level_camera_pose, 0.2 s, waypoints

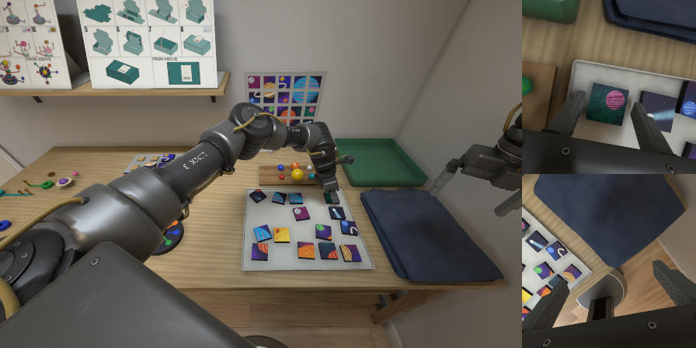R 462 339 279, 0 100 0, 88 0 -48, 110. L 280 571 501, 40 92 -2, -4 0 -100, 60. Base. Head 29 43. Camera 610, 0 68 73, 100 0 0
R615585320500600500588500452110 L570643375540592498496500400060 B500500500 E500500

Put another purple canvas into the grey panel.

L570646376540591498496500400060
